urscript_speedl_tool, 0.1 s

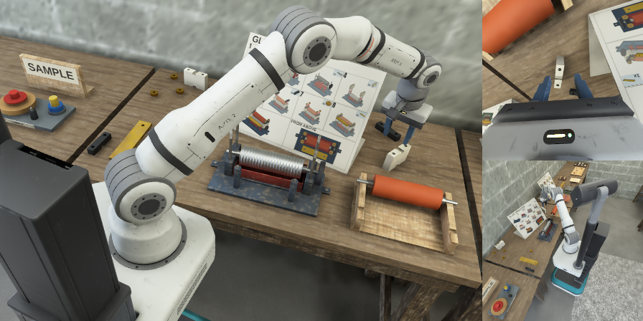R 465 661 859, 11 98 15, -78 0 62, 46. Base. Camera 794, 4 67 74, 100 -6 0

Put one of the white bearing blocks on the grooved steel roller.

speedl(in_tool([-0.084, -0.026, 0.120, 0.11, -0.02, 0.54]), a=5)
rq_move(148)
set_base([0.000, 0.000, 0.00])
